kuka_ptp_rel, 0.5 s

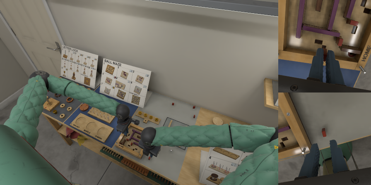R joints 98 33 -122 135 -107 66 -72, 479 -65 90, 0 0 -100, -8 -100 0, 21. L joints 81 48 -106 127 75 -73 -9, 549 136 57, -7 -6 -100, -100 0 7, 7. Torso joints 775. Base. Camera 148 -209 989, 59 34 -73, 47 -88 -4

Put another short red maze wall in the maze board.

R: PTP_REL {A1 -4.45, A2 -0.98, A3 -1.98, A4 -3.36, A5 -4.86, A6 -1.47, A7 -1.01}
L: PTP_REL {A1 -1.11, A2 -0.20, A3 -0.43, A4 -0.63, A5 -1.27, A6 0.66, A7 -0.06}
L: GRIP(0.0)
